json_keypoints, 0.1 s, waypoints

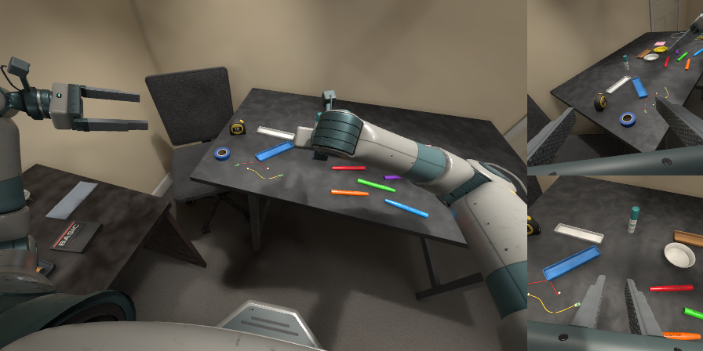R 612 -52 161, 70 3 -71, 0 -100 -4, 32. L 554 447 264, 61 -70 -37, -77 -63 -9, 128. Camera 131 16 560, 64 12 -76, 18 -98 0
{"right": {"points": [528.0, -55.6, 246.4, 612.4, -26.0, 162.2, 612.6, -78.1, 160.3]}, "left": {"points": [481.2, 531.3, 308.2, 497.0, 400.8, 257.2, 611.7, 493.4, 270.4]}}

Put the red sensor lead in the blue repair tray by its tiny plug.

{"right": {"points": [531.9, 9.0, 215.2, 615.3, 36.8, 129.5, 614.4, -15.3, 127.6]}, "left": {"points": [480.9, 531.3, 308.3, 496.7, 400.8, 257.3, 611.4, 493.4, 270.7]}}
